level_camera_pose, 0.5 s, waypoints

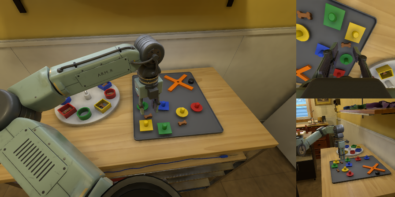R 2 415 352, 0 100 0, -92 0 -40, 43. Base. Head -7 45. Camera 1348, 0 71 70, 100 0 0
R500604338500600500408500460043 B500500500 E500500

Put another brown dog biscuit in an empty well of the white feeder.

R501612338
